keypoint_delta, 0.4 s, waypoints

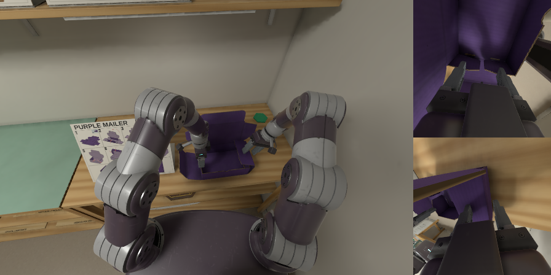R 214 669 437, -42 91 -5, 90 42 13, 50. L -30 679 403, 0 100 0, 13 0 -99, 73. Base. Head 0 52. Camera 763, 0 79 62, 100 0 0

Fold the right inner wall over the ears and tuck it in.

R478512500513507498494496495 L499508502501498493500500502 B500500500
